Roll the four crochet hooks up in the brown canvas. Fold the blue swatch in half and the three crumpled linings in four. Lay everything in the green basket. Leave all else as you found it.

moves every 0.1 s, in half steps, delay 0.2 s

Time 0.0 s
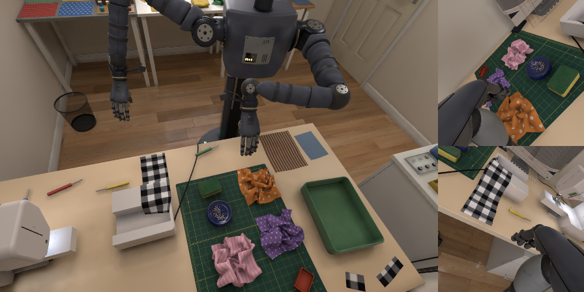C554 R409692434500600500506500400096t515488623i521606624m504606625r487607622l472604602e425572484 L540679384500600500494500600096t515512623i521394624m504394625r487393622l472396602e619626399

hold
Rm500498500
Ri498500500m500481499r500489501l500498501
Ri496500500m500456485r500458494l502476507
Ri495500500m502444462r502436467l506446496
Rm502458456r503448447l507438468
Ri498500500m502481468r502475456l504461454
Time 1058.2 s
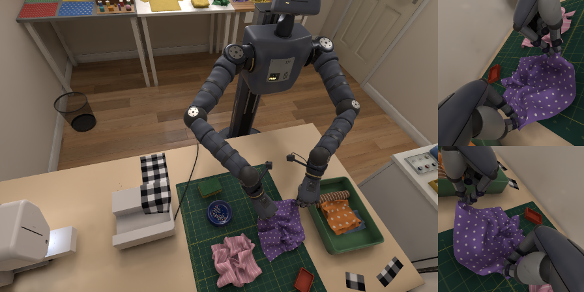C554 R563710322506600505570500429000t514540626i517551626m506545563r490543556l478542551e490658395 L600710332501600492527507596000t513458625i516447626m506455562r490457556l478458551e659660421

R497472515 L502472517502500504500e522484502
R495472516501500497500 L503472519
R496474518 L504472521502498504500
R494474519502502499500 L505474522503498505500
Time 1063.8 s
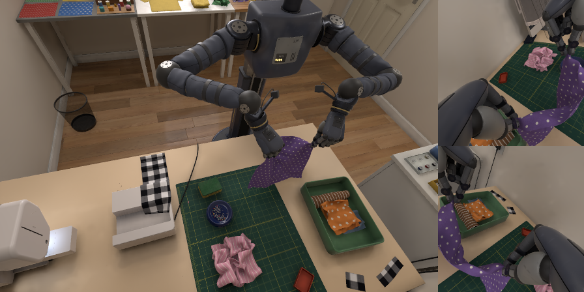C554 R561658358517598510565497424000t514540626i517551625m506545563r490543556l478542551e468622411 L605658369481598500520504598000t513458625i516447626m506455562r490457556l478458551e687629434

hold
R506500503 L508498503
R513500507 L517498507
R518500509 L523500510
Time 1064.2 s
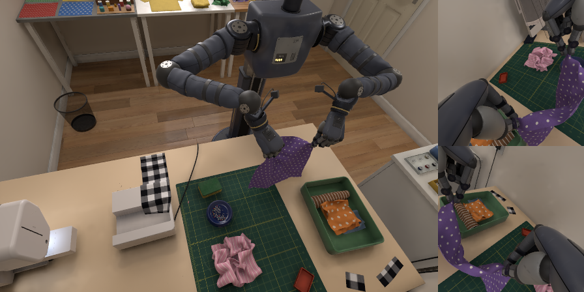C554 R562658358517598510565497424000t514540626i517551625m506545563r490543556l478542551e468622410 L605658369481598500520504598000t513458625i516447626m506455562r490457556l478458551e688628434

R521500509 L526500511
R521500509 L528500510
R521500509 L531500511
R523500510 L532502513
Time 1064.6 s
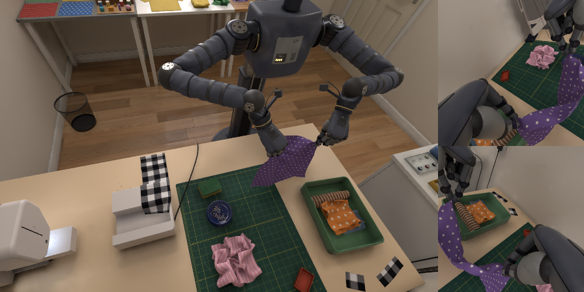C554 R566658359517598510565497424000t514540626i517551625m506545563r490543556l478542551e470623408 L611658371481598500520504598000t513458625i516447626m506455562r490457556l478458551e692629438

R526500511503500501500 L533502512
R529500512 L534500514503500501500
R529500512 L536500513
R529502512 L539500514
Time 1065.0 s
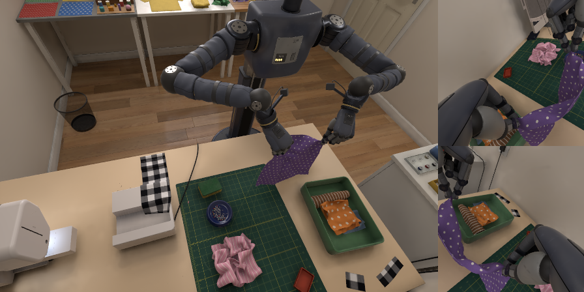C554 R571658362516598511565498424000t514540626i517551625m506545563r490543556l478542551e473624405 L618659374481598501520503598000t513458625i516447626m506455562r490457556l478458551e697629443

R529502512 L539500514
R531502511 L539500514
R533500512 L539502514e523492531
R533502512 L540502513e524490533
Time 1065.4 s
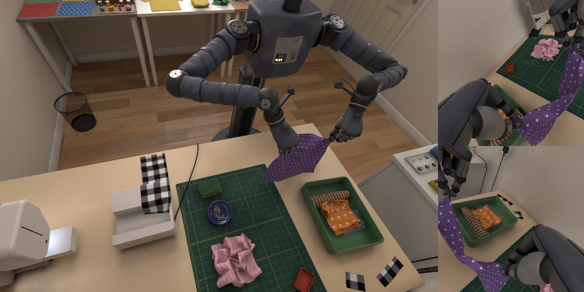C554 R577659364516598511565498424000t514540626i517551625m506545563r490543556l478542551e478625402 L626659377481598501520503598000t513458625i516447626m506455562r490457556l478458551e702629450

R532502510 L540502511
R532502510 L540502511503500501500
R534502509503500501500 L540502511
R533504508 L540502511
